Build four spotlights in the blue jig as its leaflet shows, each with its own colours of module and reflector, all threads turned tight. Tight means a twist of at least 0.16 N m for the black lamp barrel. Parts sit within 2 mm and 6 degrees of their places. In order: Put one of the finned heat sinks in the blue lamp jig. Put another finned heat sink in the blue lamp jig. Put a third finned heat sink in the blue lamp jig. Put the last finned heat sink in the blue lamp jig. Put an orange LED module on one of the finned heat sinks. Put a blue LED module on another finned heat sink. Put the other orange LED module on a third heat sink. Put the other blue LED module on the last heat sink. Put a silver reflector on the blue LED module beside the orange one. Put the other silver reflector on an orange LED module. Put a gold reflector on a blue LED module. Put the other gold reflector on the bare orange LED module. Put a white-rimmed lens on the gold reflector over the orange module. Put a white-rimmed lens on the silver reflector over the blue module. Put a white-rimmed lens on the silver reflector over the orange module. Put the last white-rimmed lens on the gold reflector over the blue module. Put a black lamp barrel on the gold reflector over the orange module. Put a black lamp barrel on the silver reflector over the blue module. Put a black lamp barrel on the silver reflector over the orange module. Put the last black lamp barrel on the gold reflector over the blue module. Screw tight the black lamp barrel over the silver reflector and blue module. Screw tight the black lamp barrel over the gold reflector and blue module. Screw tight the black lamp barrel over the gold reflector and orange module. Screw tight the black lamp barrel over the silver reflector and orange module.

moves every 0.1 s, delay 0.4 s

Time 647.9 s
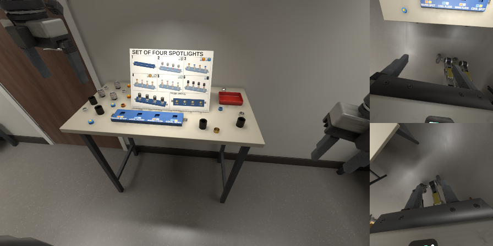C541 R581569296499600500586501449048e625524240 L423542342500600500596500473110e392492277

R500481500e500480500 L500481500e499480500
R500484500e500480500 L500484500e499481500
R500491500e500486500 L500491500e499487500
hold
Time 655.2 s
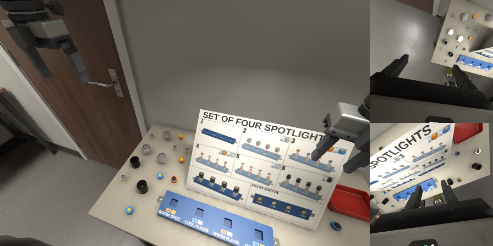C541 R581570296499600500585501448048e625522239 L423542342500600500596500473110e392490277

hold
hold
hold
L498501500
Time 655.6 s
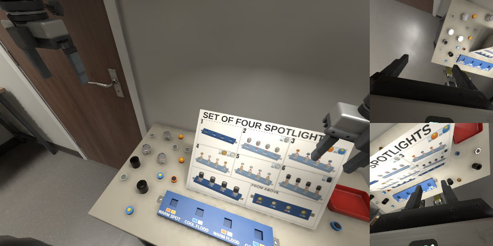C541 R581570296499600500585501448048e625522240 L423542342500600500596500473110e392490277

L494502500500498500500
L489504500501495499500
L483508500501493498500
L478512499501492498500e489512491
L475516498501490498500e487514489
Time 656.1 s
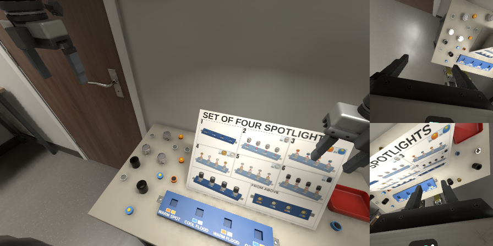C541 R581570296499600500585501448048e625522240 L422542342500600500596500473110e391491277

L473520498501489497500e485519488
L473526498501488496500e484524489
L475532497500487496500
L480537497499488495500
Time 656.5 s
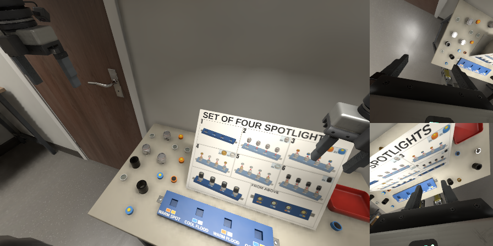C541 R581569296499600500585501448048e625522240 L414546342503600502599498484110e388494274

L487543498499489495500e488538496
L495547500498491495500e491541500
L504550502498493495500e495541506
L514551505498495495500e498540509
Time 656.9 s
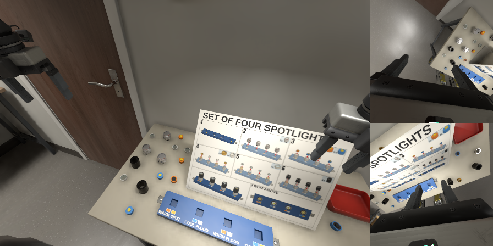C541 R581570296499600500585501448048e626522240 L404559341508600503600492502110e381505270

L524550508498498495500e503542515
L532549511498501496500e508540521
L540545514500504498500e513535525
L547538517501507499500e517527529
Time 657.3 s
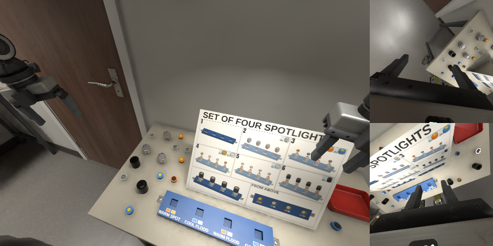C541 R581569296499600500585501448048e626522240 L403579341516599502598484514110e377521269

L551533517502508500500e520523530
L552526518503509501500e523519531
L552521516504511503500e525513532
L551514516505511504500e526507531
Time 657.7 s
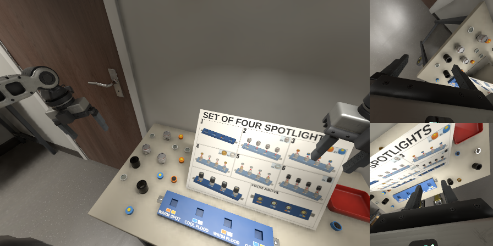C541 R581569296499600500585501448048e626522240 L418599346521598500597479512110e381538277

L547509516506511505500e526503529
L543505515507511505500e525500526
L538502514507511505500e524495524
L533499513507510505500e522494520
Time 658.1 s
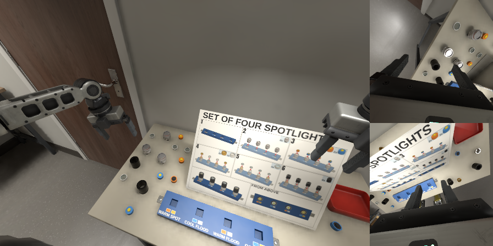C541 R581570296499600500585501448048e625522240 L440609354518598501598482496110e390546291

L527497511507508505500e519492517
L522497509506506504500e515492513
L516497508505505504500e513495510
L511498506503504503500e510497507
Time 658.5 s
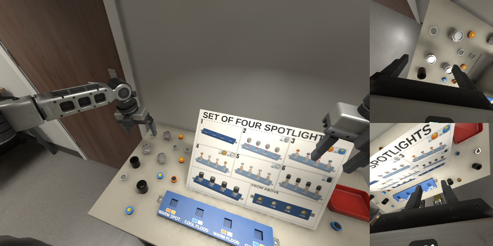C541 R581570296499600500585501448048e625522240 L458611360511599508597490479110e401546302

L506499503502503502500e505496504
L503499501e502498502
hold
hold
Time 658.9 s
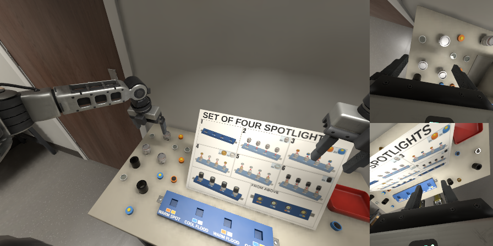C541 R581570296499600500585501448048e625522240 L466610364506599515595499470110e409544309

R513504498500500500496 L508508498501500499460
R527510496 L515516497501500499460
R540515495 L519523499502500499460
R547518495 L518525504502500499482
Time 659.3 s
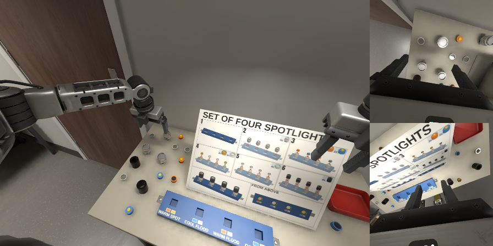C541 R581569296499600500585501448048e625522240 L467609364505599516595500468110e410542310

R549520497499499500500 L512524509
R549522499 L507519512501500500500
R548524502500500500500 L503513510
R547525505 L501508507
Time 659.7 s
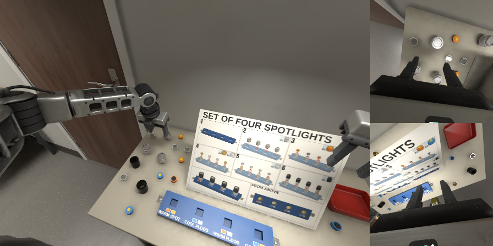C541 R593574295499600500585501448044e627524233 L473617364507598519595500468054e413546311

R544527511e501504504
R541529517e498503514 L500501501
R536531524
R531533528
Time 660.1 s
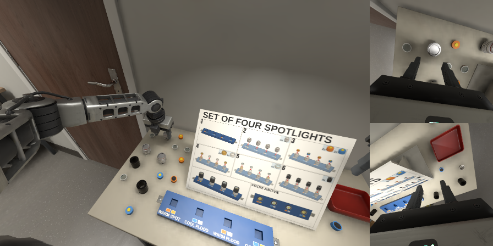C541 R614584295499600499586501448044e629528225 L476624368507598519595500468054e419550313

R526534531501499499500
R522532532
R516527529501500499500
R511521525
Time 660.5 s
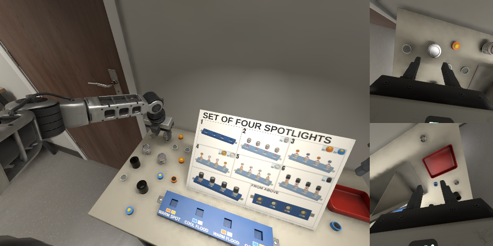C541 R631597302498600499586501448044e628531230 L476625369507598520595500468054e420551313

R507514517
R504509511
hold
R500501502
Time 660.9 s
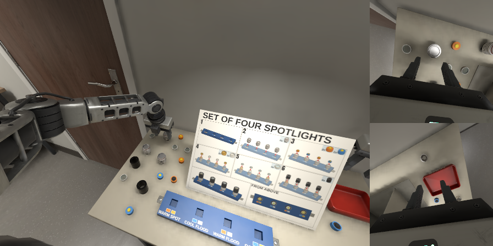C541 R640609314499600500586501449044e623537245 L476625369507598520595500468054e420551313

hold
hold
L504504510500501500500
L508509519
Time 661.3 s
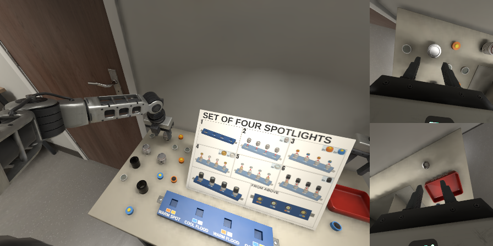C541 R642613318499600500586501449044e620540252 L476625369507598520595500468054e420551313

L508515518
L505517511
L502513505
L501508501
hold
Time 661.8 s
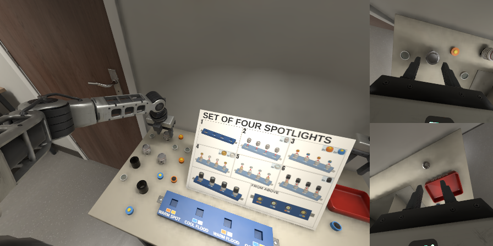C541 R642613318500600500586501449044e620540252 L478627374507598519595500467054e425552314

hold
hold
L500500501500500500475
hold
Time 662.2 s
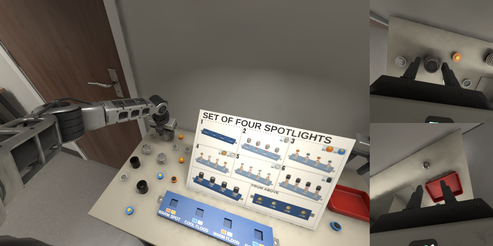C541 R642613318500600500586501449044e620540252 L479633375507598519595500467054e430555314

hold
hold
hold
L500500500500500500491
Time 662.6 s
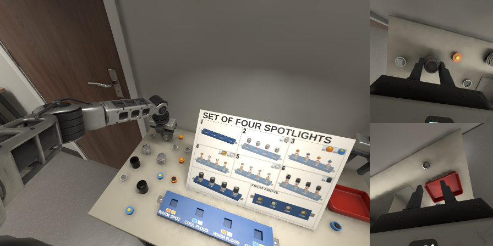C541 R642613318500600500586501449044e620540252 L479633376507598519595500467035e430555314

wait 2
L500489499
L501478496
L503473484
L505476471e477486497
L506481459e476488495
R500500500 L508485452e478492493
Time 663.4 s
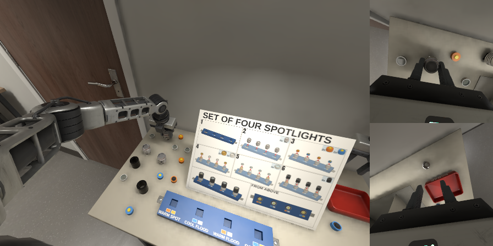C541 R642613318499600500586501449044e620540252 L479630375507598520594500467035e429554314

L509489448e481496492
L509492447e485498493
L509495446e489501494
L509497446e494503496
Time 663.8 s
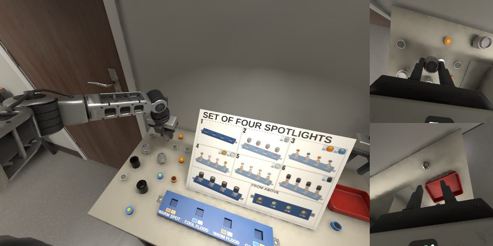C541 R642612318499600500586501449044e620539252 L482620362507598520595500467035e420549313

L508498447e496504497
L508499447e499506498
L509501447e504510499
L509503447e508512500
